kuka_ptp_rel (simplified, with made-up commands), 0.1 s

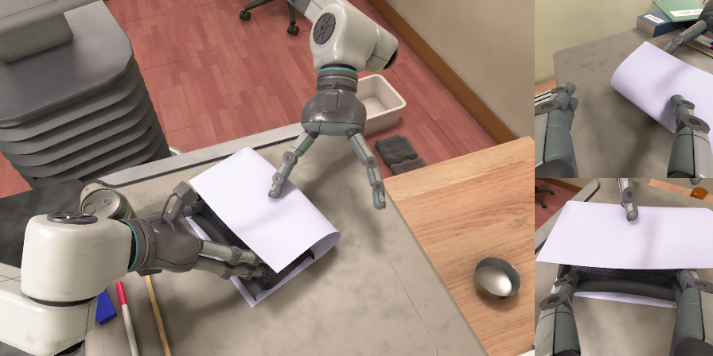R joints 57 12 -52 70 -99 73 -159, 563 125 49, -14 70 -70, 97 24 5, 126, tips 0 -74 146, 12 74 147, -12 74 147. L joints 8 46 0 105 -99 48 -138, 604 275 82, 64 -55 -53, -69 -72 -9, 126, tips 0 75 145, 12 -74 147, -12 -74 147. Torso joints 185. Camera 875 51 571, -55 27 -79, 51 86 -7

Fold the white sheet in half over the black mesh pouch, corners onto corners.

R: SET_thumb({thumb_x 0.0, thumb_y 0.3, thumb_z 1.0})
